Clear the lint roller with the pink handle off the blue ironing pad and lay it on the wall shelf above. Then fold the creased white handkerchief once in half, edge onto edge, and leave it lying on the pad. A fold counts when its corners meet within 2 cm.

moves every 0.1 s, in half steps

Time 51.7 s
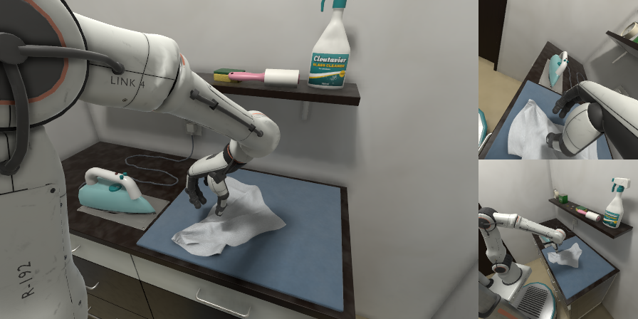C531 R479616382499600500418499557047t521532677i534601678m509601678r486557594l470556585e456502293

R601488526498524498500
R603494526500524498500
R603500524500524498500
R599506523501524496500
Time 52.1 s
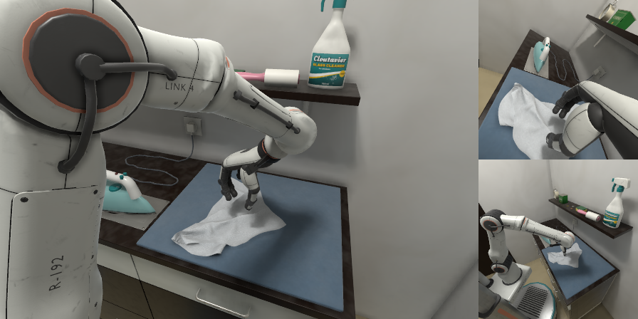C531 R501615387498600500430499571047t521532677i534601678m509601678r486557594l470556585e465506299

R601514526501524496500
R598518527500524498500
R595520526500524498500
R585520522503520497500
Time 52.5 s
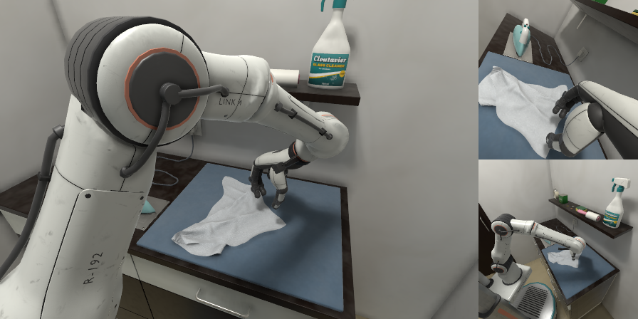C531 R520618393498600499442500581047t521532677i534601678m509601678r486557594l470556585e476511305

R566516518503516497500
R543510511501512496500
R519504506
hold
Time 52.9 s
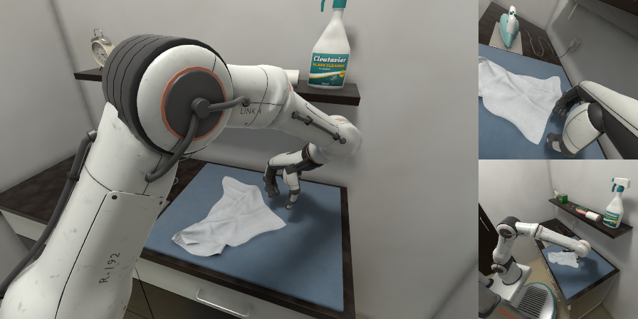C531 R531621395499600499449500586047t521532677i534601678m509601678r486557594l470556585e482515308

hold
hold
hold
hold
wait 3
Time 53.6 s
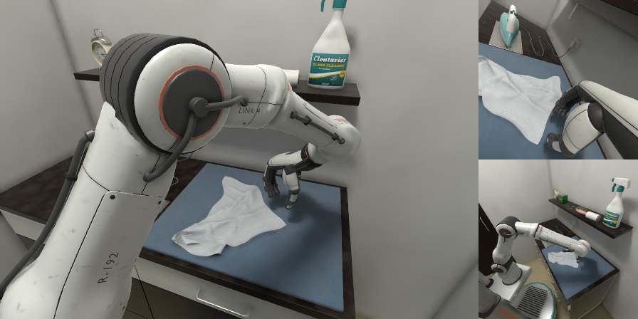C531 R531621396500600500449500586047t521532677i534601678m509601678r486557594l470556585e482515308

R492516500502498500500t500499500i500501500m500501500
R485536503
R483548504502496500500m500501500
R483548504502496500500
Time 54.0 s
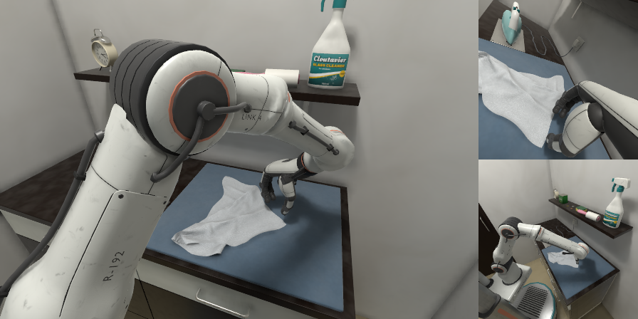C531 R528629397499600501447499585049t521531677i534602678m509602678r486557594l470556585e483516310

R487542501502496500500
R492532500
R496524499
R496520499
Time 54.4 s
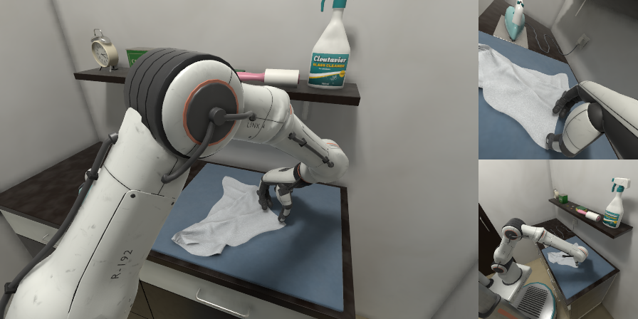C531 R527635397499600502446498584049t521531677i534602678m509602678r486557594l470556585e485518312

R498512498
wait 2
R498498500
hold
R498502500
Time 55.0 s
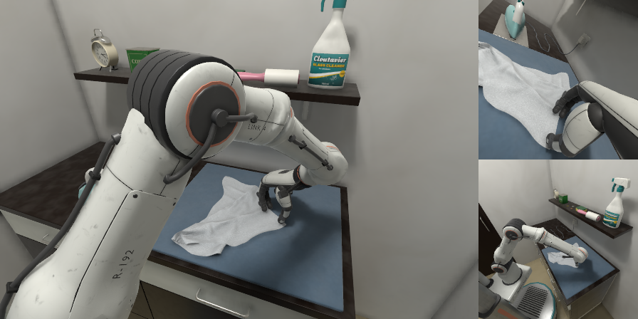C531 R527637397499600502446498584049t521531677i534602678m509602678r486557594l470556585e485519312

R498506498
R498508498
R498508500
R498508500
